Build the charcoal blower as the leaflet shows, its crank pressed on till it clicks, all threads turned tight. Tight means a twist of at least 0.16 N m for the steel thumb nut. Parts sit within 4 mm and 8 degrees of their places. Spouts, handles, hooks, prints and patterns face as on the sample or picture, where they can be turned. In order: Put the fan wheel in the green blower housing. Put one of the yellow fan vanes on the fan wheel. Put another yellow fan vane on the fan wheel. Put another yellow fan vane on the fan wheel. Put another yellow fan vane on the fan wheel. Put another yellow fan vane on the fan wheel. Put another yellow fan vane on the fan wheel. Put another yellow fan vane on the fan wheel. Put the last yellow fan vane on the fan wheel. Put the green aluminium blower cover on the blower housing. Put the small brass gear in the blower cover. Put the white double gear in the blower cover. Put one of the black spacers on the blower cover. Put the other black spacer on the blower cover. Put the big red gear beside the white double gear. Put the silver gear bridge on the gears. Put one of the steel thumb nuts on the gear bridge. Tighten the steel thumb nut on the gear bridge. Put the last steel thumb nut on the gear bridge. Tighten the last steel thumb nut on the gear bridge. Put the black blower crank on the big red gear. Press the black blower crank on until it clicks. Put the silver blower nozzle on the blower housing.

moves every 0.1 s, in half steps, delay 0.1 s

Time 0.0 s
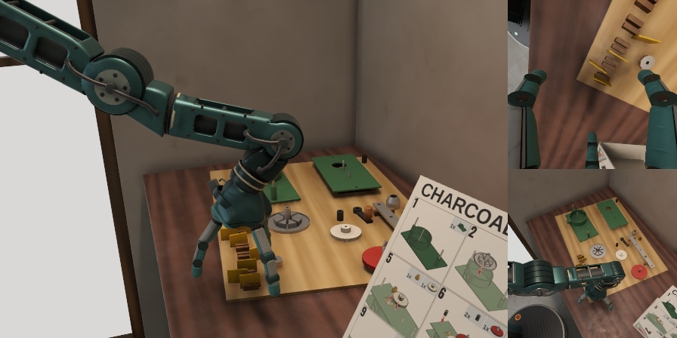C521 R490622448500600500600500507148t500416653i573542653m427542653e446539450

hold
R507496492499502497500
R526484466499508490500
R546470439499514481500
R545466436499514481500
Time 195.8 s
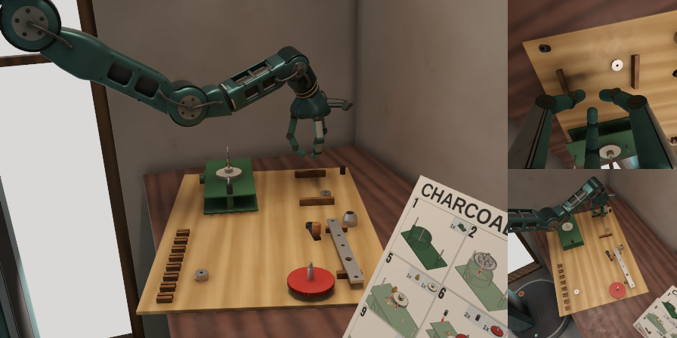C521 R530614567500600495434496425026t500479653i518511653m482511652e458571534

Re509528504
Re509528504
Re509528504
Re509526504
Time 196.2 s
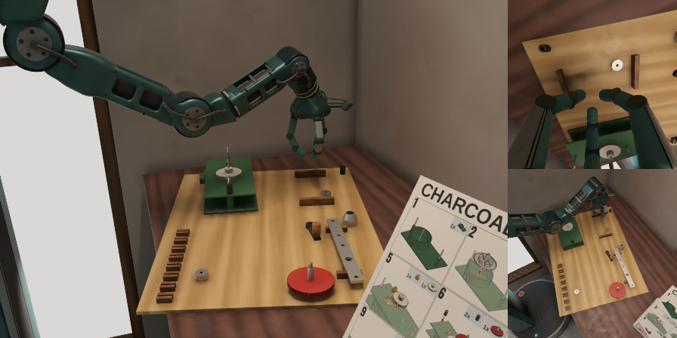C521 R530614567500600495434496425026t500479653i518511653m482511652e460577534

Re509524504
Re509524504
Re511524504
Re511524504
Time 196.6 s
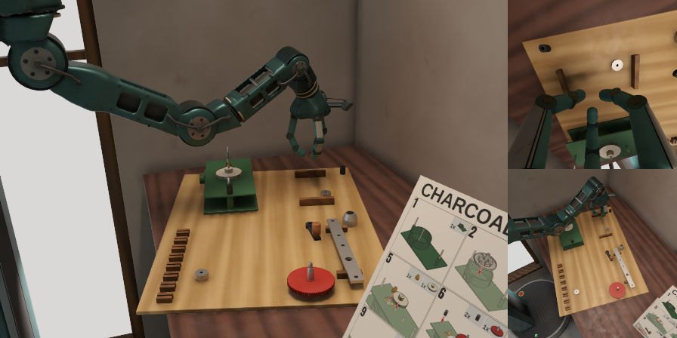C521 R530614567500600495434496425026t500479653i518511653m482511652e463584535

R500500500e511522504
Re510518502
Re508514501
R500500500e506510501
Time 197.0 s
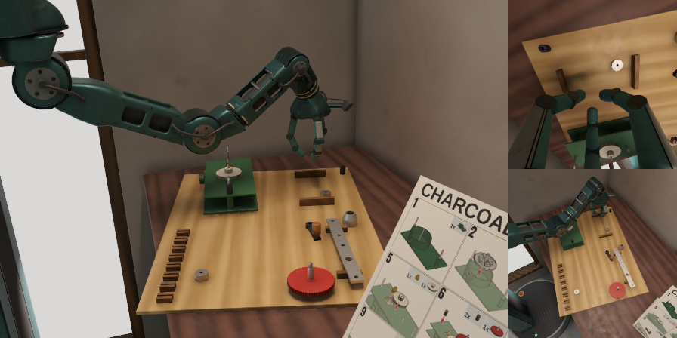C521 R530614567500600495435496425026t500479653i518511653m482511652e465588536

Re504510501
hold
Re502506500
R500502500
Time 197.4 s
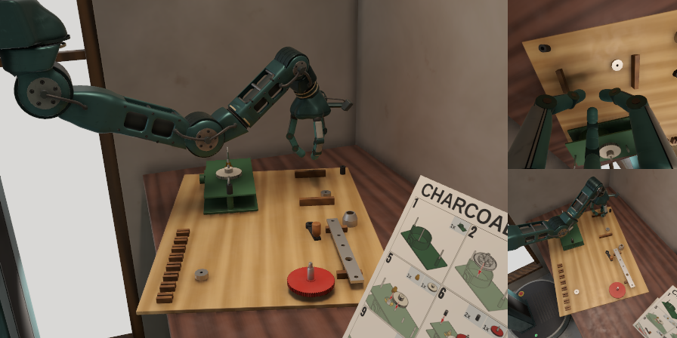C521 R530614567500600495434496425026t500479653i518511653m482511652e465589536

hold
hold
hold
R505504505502500498500
R512508510503500496500
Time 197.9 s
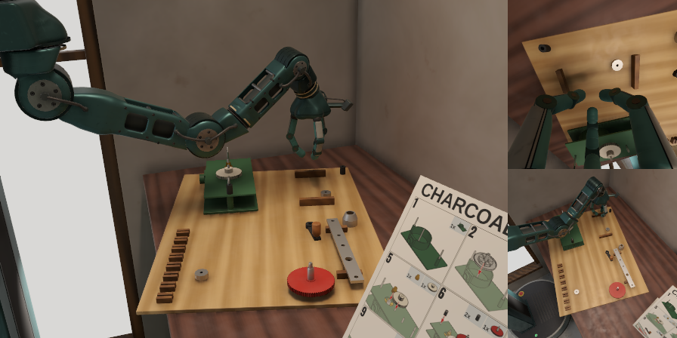C521 R530614567500600496434496425026t500479653i518511653m482511652e466590536

R523512519503500493500
R533516529506500489500
R544524539507500483500
R552530546510500481500
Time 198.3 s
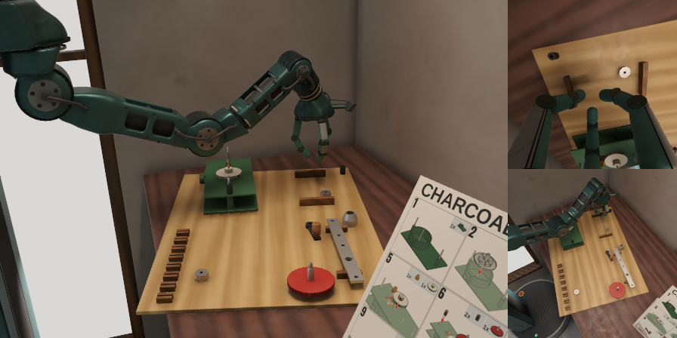C521 R536617571505600499434503425026t500479653i518511653m482511652e466588538

R558532549510500479500
R556530547510500479500
R549526542510500481500
R540520534507500483500
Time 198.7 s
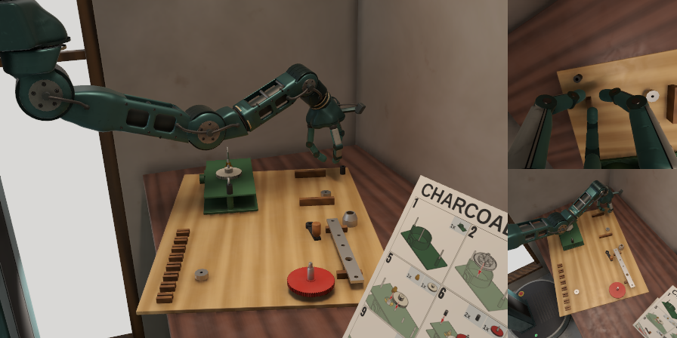C521 R548623581519598505436516425026t500479653i518511653m482511652e466584541

R528514524505500487500
R517510515503500493500
R509504508503500496500
hold
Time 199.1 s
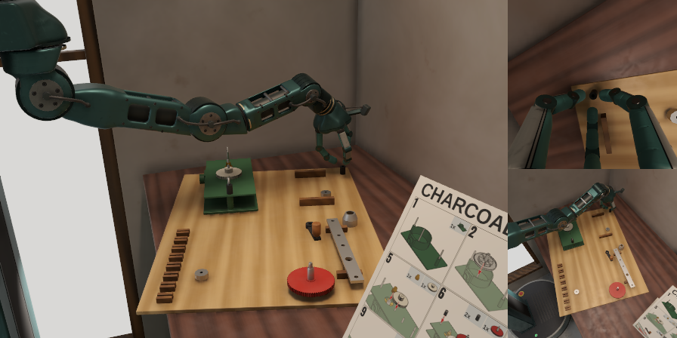C521 R553626586526596508437523426026t500479653i518511653m482511652e467581542

R500500500
hold
hold
R500506498
